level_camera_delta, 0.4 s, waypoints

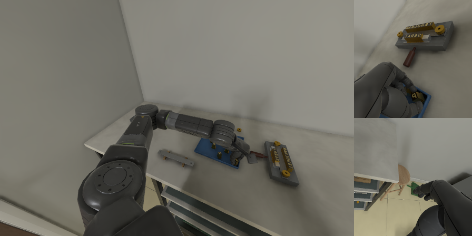R 456 260 -246, 0 100 0, 82 0 57, 96, tips 15 -12 123, 21 106 124, 4 106 125, -13 107 122, -28 104 102. L 230 467 320, 0 100 0, -90 0 -43, 9, tips 15 -30 124, 15 -64 125, 6 -43 74, -10 -40 66, -21 -38 59. Base. Head 56 32. Camera 501, -4 57 82, 100 7 0

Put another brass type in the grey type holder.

L500500500500500500491t500492500i501507500m500500500r500500500l500500500 B500500500
